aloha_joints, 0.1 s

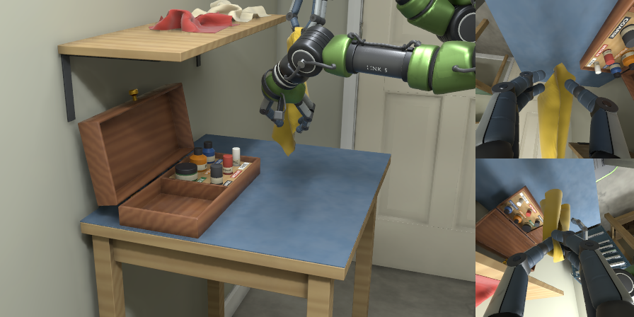R joints -26 -13 144 -20 -92 -131, 386 -86 372, 13 28 -95, -91 42 0, 0, tips 0 -5 145, 12 3 147, -12 4 147. L joints -15 -22 115 23 -45 -160, 381 27 197, 0 -60 -80, 100 0 0, 30, tips 0 24 145, 12 -23 147, -12 -23 147. Torso joints 839. Base. Camera 92 1270 559, 30 -90 -33, -95 -31 0
[-0.259, -0.386, 2.002, 0.401, -0.782, -2.800, 0.24, 0.000, 0.024, 0.145, 0.012, -0.023, 0.147, -0.012, -0.023, 0.147, -0.450, -0.226, 2.518, -0.354, -1.609, -2.284, 0.00, 0.000, -0.005, 0.145, 0.012, 0.003, 0.147, -0.012, 0.004, 0.147, 0.839, 0.000, 0.000, 0.000]

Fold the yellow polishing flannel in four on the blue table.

[-0.275, -0.381, 1.990, 0.386, -0.771, -2.791, 0.23, 0.000, 0.024, 0.146, 0.012, -0.023, 0.147, -0.012, -0.022, 0.146, -0.450, -0.226, 2.519, -0.353, -1.609, -2.284, 0.00, 0.000, 0.012, 0.137, 0.012, -0.011, 0.141, -0.012, -0.008, 0.141, 0.839, 0.000, 0.000, 0.000]
